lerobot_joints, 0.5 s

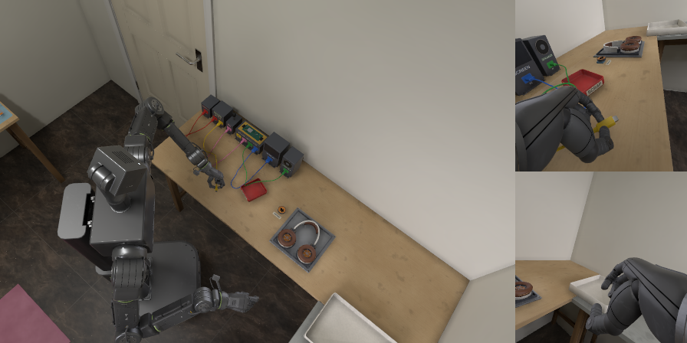R joints -17 28 1 130 -2 -42 58, 479 -269 204, 62 24 -75, 76 -42 50, 14, tips 14 20 91, 14 58 92, 5 37 62, -8 34 55, -18 33 50. L joints 1 77 -52 110 29 -4 70, 359 277 42, -3 -51 -86, -100 6 0, 2, tips 15 -28 91, 16 -48 92, 5 -39 52, -9 -37 47, -19 -35 42. Torso joints 819. Base. Camera 376 -511 1700, 10 46 -88, 99 -9 7
{"right_j1.pos": -17.2, "right_j2.pos": 27.8, "right_j3.pos": 1.4, "right_j4.pos": 130.1, "right_j5.pos": -2.4, "right_j6.pos": -41.8, "right_j7.pos": 58.3, "right_grip.pos": 18, "right_thumb_x.pos": 13.8, "right_thumb_y.pos": 20.4, "right_thumb_z.pos": 90.5, "right_index_x.pos": 14.0, "right_index_y.pos": 58.3, "right_index_z.pos": 91.6, "right_middle_x.pos": 5.4, "right_middle_y.pos": 36.7, "right_middle_z.pos": 62.3, "right_ring_x.pos": -8.1, "right_ring_y.pos": 34.3, "right_ring_z.pos": 55.3, "right_little_x.pos": -18.3, "right_little_y.pos": 32.6, "right_little_z.pos": 50.1, "left_j1.pos": 1.1, "left_j2.pos": 76.6, "left_j3.pos": -52.2, "left_j4.pos": 109.5, "left_j5.pos": 28.7, "left_j6.pos": -4.1, "left_j7.pos": 70.1, "left_grip.pos": 3, "left_thumb_x.pos": 15.2, "left_thumb_y.pos": -28.3, "left_thumb_z.pos": 90.7, "left_index_x.pos": 15.6, "left_index_y.pos": -47.8, "left_index_z.pos": 92.3, "left_middle_x.pos": 5.3, "left_middle_y.pos": -38.5, "left_middle_z.pos": 52.1, "left_ring_x.pos": -8.5, "left_ring_y.pos": -36.7, "left_ring_z.pos": 46.6, "left_little_x.pos": -18.7, "left_little_y.pos": -35.4, "left_little_z.pos": 42.1, "t1.pos": 819.2, "forward.pos": 0.0, "left.pos": 0.0, "turn_left.pos": 0.0}

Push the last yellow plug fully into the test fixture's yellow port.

{"right_j1.pos": -17.2, "right_j2.pos": 27.9, "right_j3.pos": 1.4, "right_j4.pos": 130.1, "right_j5.pos": -2.4, "right_j6.pos": -41.9, "right_j7.pos": 58.3, "right_grip.pos": 18, "right_thumb_x.pos": 13.9, "right_thumb_y.pos": 19.6, "right_thumb_z.pos": 91.1, "right_index_x.pos": 13.8, "right_index_y.pos": 58.2, "right_index_z.pos": 91.6, "right_middle_x.pos": 5.4, "right_middle_y.pos": 36.9, "right_middle_z.pos": 62.0, "right_ring_x.pos": -8.1, "right_ring_y.pos": 34.4, "right_ring_z.pos": 54.4, "right_little_x.pos": -18.1, "right_little_y.pos": 32.9, "right_little_z.pos": 49.4, "left_j1.pos": -5.9, "left_j2.pos": 82.2, "left_j3.pos": -43.7, "left_j4.pos": 113.6, "left_j5.pos": 30.9, "left_j6.pos": -2.2, "left_j7.pos": 74.4, "left_grip.pos": 1, "left_thumb_x.pos": 16.3, "left_thumb_y.pos": -43.6, "left_thumb_z.pos": 82.2, "left_index_x.pos": 18.3, "left_index_y.pos": -33.2, "left_index_z.pos": 82.3, "left_middle_x.pos": 5.3, "left_middle_y.pos": -37.6, "left_middle_z.pos": 52.3, "left_ring_x.pos": -8.6, "left_ring_y.pos": -36.8, "left_ring_z.pos": 46.8, "left_little_x.pos": -18.3, "left_little_y.pos": -35.4, "left_little_z.pos": 42.1, "t1.pos": 819.2, "forward.pos": -0.1, "left.pos": 0.0, "turn_left.pos": 0.0}
